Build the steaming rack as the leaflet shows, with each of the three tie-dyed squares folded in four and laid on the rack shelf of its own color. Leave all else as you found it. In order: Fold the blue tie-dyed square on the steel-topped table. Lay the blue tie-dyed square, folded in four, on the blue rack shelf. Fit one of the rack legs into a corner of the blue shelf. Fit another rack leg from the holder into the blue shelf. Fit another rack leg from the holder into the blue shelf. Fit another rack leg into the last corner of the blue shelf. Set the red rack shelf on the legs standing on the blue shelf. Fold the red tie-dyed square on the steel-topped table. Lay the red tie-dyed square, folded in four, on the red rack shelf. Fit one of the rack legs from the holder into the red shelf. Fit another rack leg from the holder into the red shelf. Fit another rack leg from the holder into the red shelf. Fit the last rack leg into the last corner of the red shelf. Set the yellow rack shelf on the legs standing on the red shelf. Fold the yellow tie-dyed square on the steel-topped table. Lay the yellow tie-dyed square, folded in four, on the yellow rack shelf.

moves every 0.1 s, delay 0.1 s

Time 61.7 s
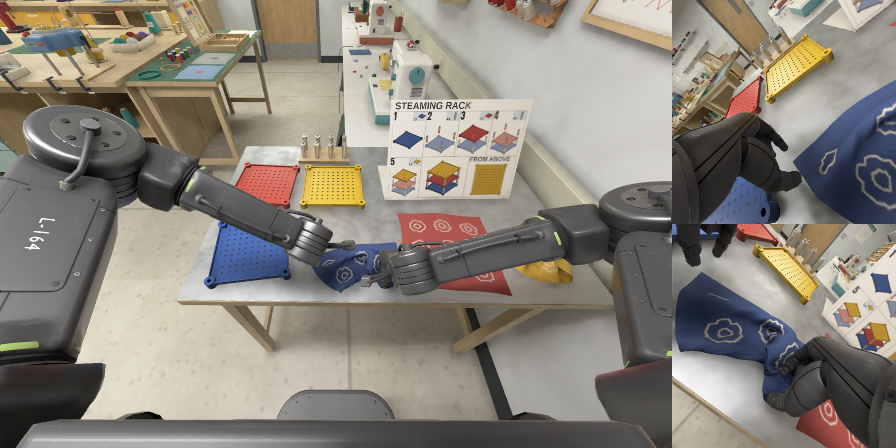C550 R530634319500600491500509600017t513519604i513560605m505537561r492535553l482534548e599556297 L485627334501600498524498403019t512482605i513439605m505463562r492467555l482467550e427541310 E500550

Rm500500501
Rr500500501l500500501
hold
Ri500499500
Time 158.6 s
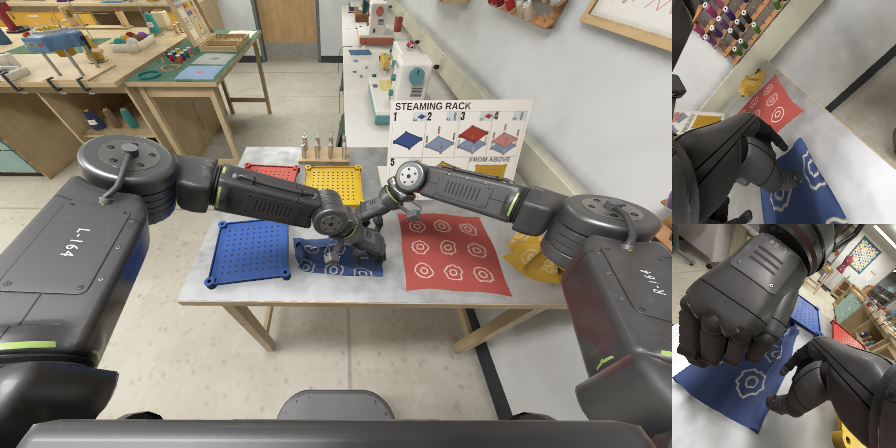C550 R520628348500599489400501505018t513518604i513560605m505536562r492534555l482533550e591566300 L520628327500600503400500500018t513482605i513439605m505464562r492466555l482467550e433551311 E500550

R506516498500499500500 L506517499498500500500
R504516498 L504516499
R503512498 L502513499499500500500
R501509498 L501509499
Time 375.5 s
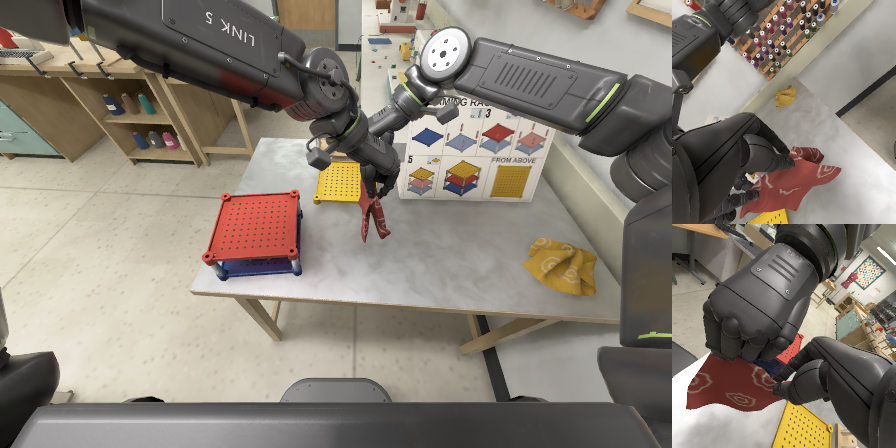C552 R517575346500599490400500502000t511533604i516544606m505538553r491536547l482535543e597536298 L517575327500600504400500500000t511464605i513451606m506462552r491464547l482465543e443496290 E500552

B511552521
B509543518
B507531513
B504518507
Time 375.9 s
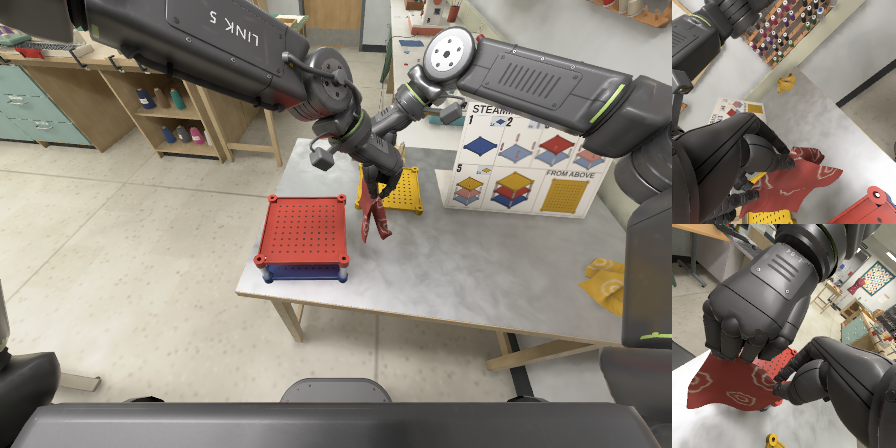C552 R518575345500599490400500502000t511533604i516544606m505538553r491536547l482535543e597536298 L518575327500600504400500500000t511464605i513451606m506462552r491464547l482465543e444496290 E500552

hold
hold
hold
hold
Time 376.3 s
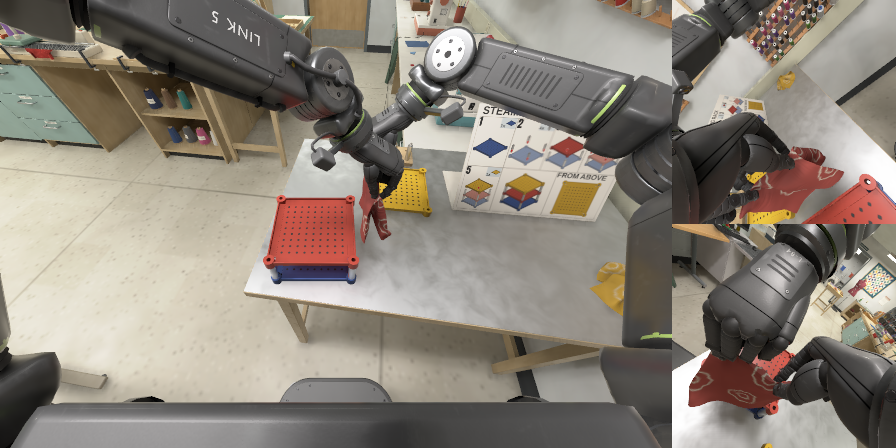C552 R518575346499599490400499502000t511533604i516544606m505538553r491536547l482535543e593536300 L518575327500600505400500500000t511464605i513451606m506462552r491464547l482465543e440496291 E500552

hold
hold
hold
hold
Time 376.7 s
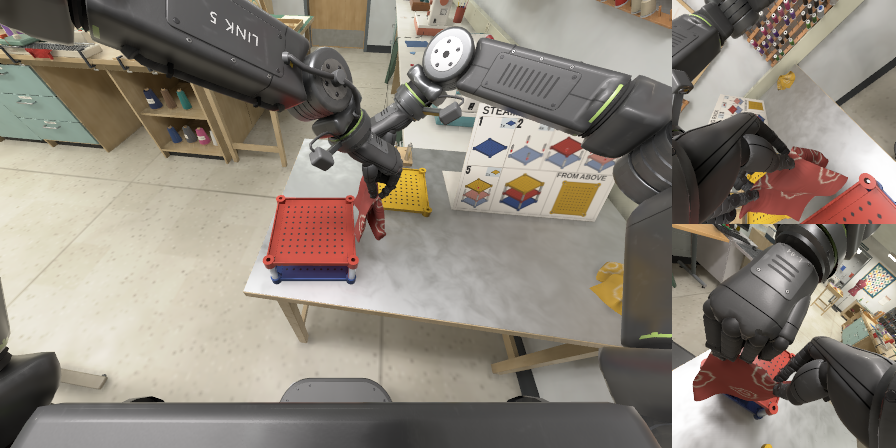C552 R518575346500599490400500502000t511533604i516544606m505538553r491536547l482535543e594536300 L518575327500600504400500500000t511464605i513451606m506462552r491464547l482465543e441496290 E500552

hold
hold
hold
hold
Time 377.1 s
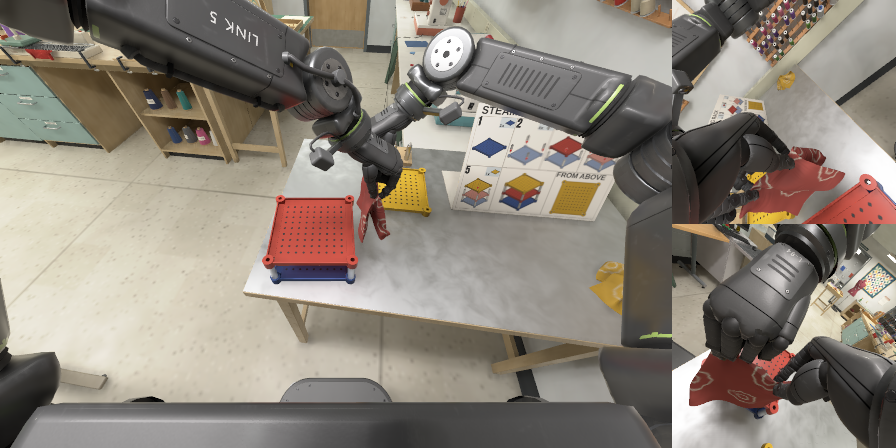C552 R518575346499599490400500502000t511533604i516544606m505538553r491536547l482535543e593536300 L518575327500600505400500500000t511464605i513451606m506462552r491464547l482465543e440496290 E500552

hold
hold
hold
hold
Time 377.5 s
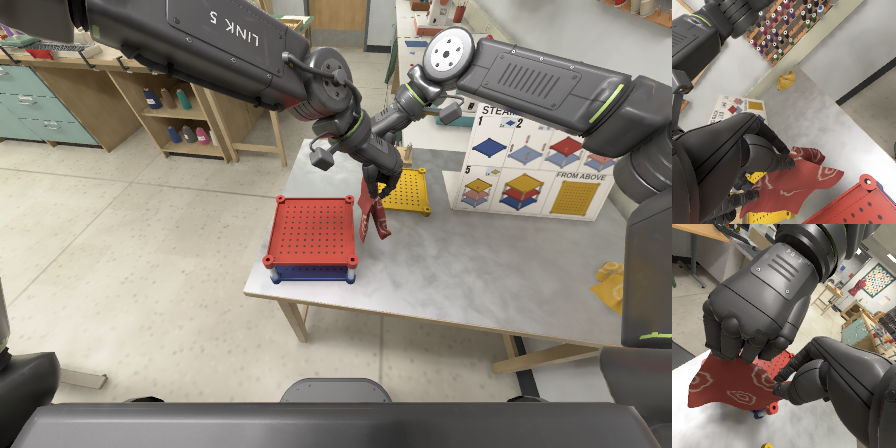C552 R518575346499599490400500502000t511533604i516544606m505538553r491536547l482535543e593536300 L518575327500600505400500500000t511464605i513451606m506462552r491464547l482465543e440496290 E500552

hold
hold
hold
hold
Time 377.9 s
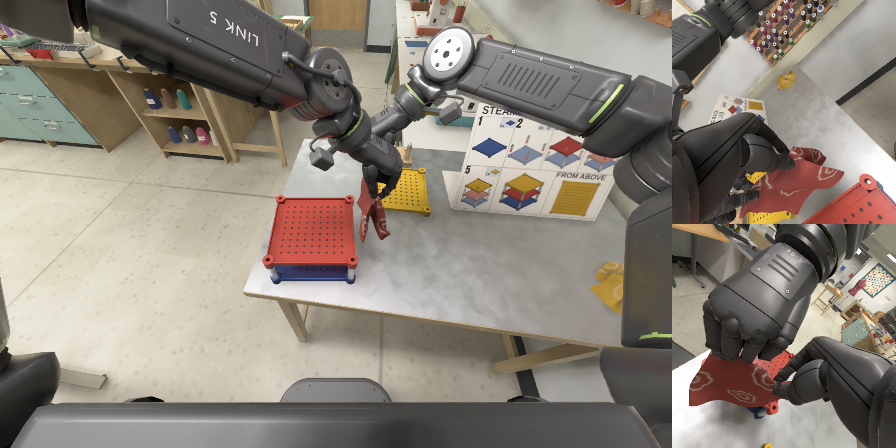C552 R518575346499599490400500502000t511533604i516544606m505538553r491536547l482535543e593536300 L518575327500600505400500500000t511464605i513451606m506462552r491464547l482465543e440496290 E500552

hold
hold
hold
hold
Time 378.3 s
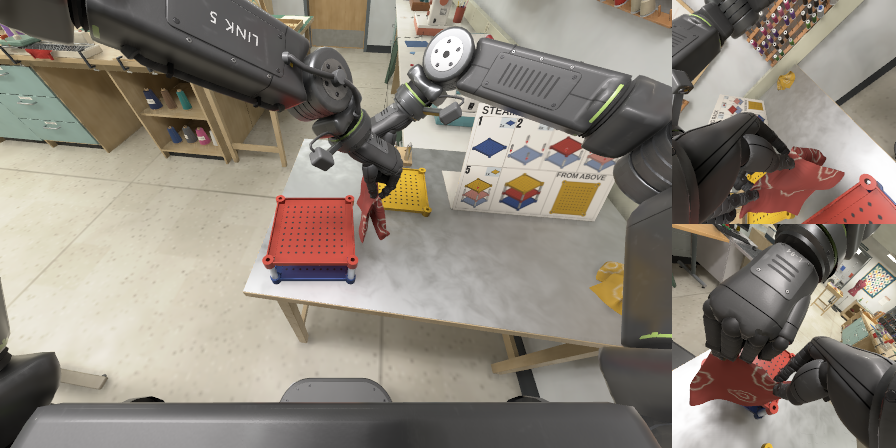C552 R518575346499599490400500502000t511533604i516544606m505538553r491536547l482535543e593536300 L518575327500600505400500500000t511464605i513451606m506462552r491464547l482465543e440496290 E500552

R499502499 L499502499
R500506499 L500506500
R500512500 L500512500e498511510
R500516501 L500516501e496515514
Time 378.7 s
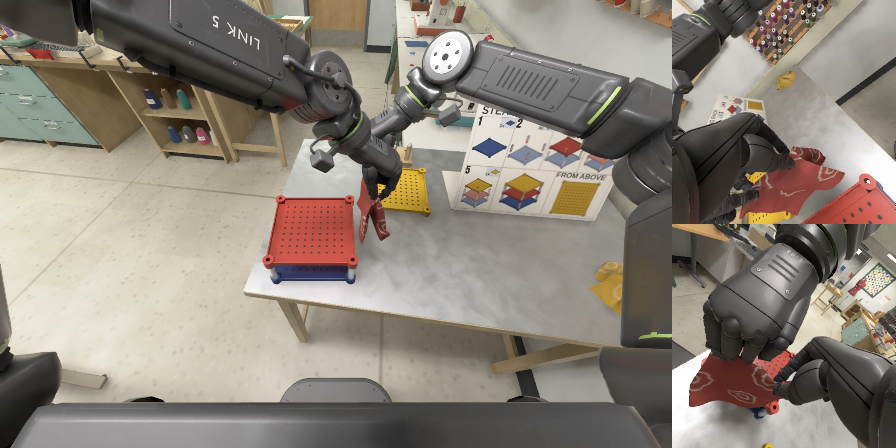C552 R518576346499599490400500502000t510533604i516544606m505538553r491536547l482535543e593536300 L518576327500600504400500500000t511464605i513451606m506462552r491464547l482465543e441496291 E500552

R500519502 L500519501e495518515
R499519502 L499520501e496518514
R499519501 L499519501e496516512
R498516501 L498517500501500500500e497514511
